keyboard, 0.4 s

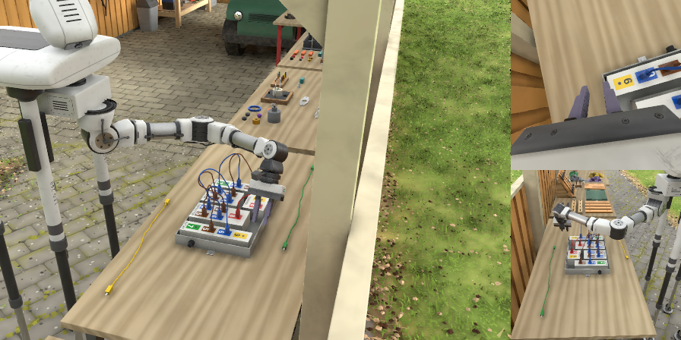R 33 901 1304, -20 83 -52, -93 0 37, 26. Base. Camera 1026, 1 48 88, 100 -2 0

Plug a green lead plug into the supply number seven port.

> d68 f36 w29 k13 q3 j5
